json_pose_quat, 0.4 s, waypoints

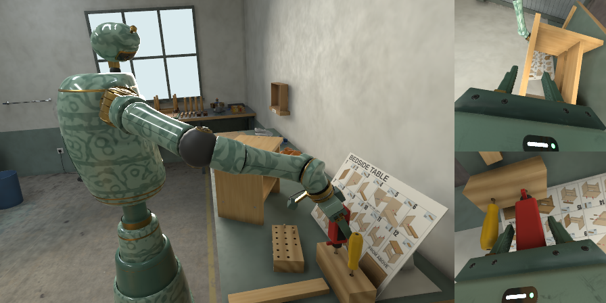R 566 -575 988, 48 -13 -87, 26 97 0, 70. L 397 87 1090, 18 -98 0, 0 0 -100, 50. Base. Camera 73 -1051 1443, 31 89 -32, 93 -35 -7
{"right": {"position": [0.566, -0.575, 0.988], "rotation": [0.257, 0.127, 0.957, -0.033], "gripper": 0.070}, "left": {"position": [0.397, 0.087, 1.090], "rotation": [0.064, -0.064, 0.704, -0.705], "gripper": 0.050}, "base": [0.000, 0.000, 0.000]}

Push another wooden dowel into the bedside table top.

{"right": {"position": [0.560, -0.573, 0.999], "rotation": [0.252, 0.125, 0.959, -0.037]}, "left": {"position": [0.396, 0.087, 1.091], "rotation": [0.063, -0.063, 0.704, -0.704]}, "base": [0.000, 0.000, 0.001]}
